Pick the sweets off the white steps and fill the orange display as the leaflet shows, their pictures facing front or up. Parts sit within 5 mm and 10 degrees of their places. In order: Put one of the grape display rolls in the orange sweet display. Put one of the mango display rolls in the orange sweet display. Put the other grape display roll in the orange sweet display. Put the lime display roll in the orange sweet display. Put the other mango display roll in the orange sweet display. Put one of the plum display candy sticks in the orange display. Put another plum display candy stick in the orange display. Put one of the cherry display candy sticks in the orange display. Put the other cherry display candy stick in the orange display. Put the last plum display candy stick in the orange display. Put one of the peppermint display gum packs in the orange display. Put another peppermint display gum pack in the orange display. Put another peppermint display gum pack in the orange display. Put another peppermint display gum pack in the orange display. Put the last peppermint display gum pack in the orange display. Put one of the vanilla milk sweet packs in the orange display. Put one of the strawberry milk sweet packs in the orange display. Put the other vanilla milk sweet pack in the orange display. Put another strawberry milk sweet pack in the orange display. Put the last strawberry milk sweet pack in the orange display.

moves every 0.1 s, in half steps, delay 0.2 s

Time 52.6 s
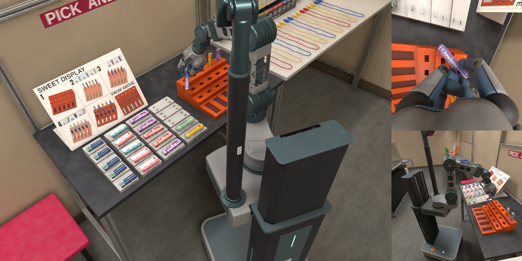C545 R479713559465590525486469594000t500523626i519500662m500482594r485500660e543629489

R512486541527474502500
R512486539528474500500
R514486540530474501500
R512486539529474503500
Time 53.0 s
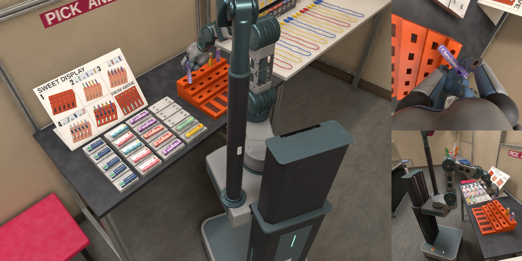C545 R481710568458584534469452582000t500523626i519500662m500482594r485500660e546629490

R512486539527474502500
R509490536525476501500
R507498531521480502500
R502510522513488501500
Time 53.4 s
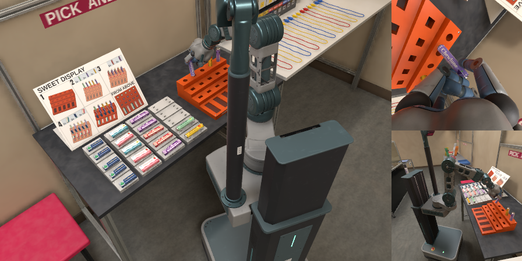C545 R483707576450576542456436563000t500523626i519500662m500482594r485500660e549629492

R499520514506494500500
R497518507
R499510504
hold
